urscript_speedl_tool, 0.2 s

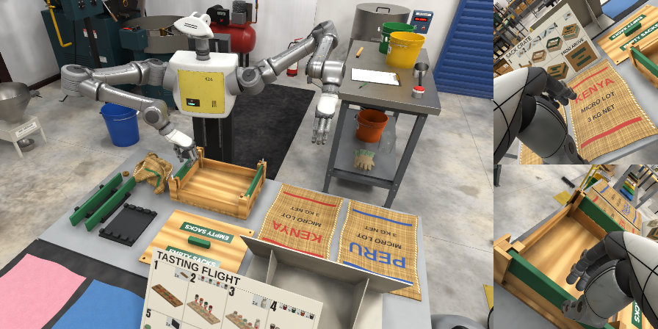R -231 800 1092, -3 100 2, 97 4 -24, 22, tips 15 31 134, 25 70 135, 7 70 135, -12 71 131. L 289 644 1079, -1 100 0, 27 0 96, 104, tips 9 10 133, 25 -112 135, 6 -113 135, -11 -113 131. Base. Camera 918, 1 60 80, 100 -2 0

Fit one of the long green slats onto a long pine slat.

speedl(in_tool([-0.021, -0.030, -0.109, 0.00, 0.00, 0.00]), a=5) # right
rq_move(200) # right
set_thumb([0.000, 0.000, 0.000]) # right
set_index([0.000, 0.000, 0.000]) # right
set_middle([0.000, 0.000, 0.000]) # right
set_ring([0.000, 0.000, 0.000]) # right
speedl(in_tool([0.000, 0.000, 0.000, 0.00, 0.00, 0.00]), a=5) # left
rq_move(0) # left
set_thumb([0.000, 0.000, 0.000]) # left
set_index([0.000, 0.000, 0.000]) # left
set_middle([0.000, 0.000, 0.000]) # left
set_ring([0.000, 0.000, 0.000]) # left
set_base([0.000, 0.000, 0.00])
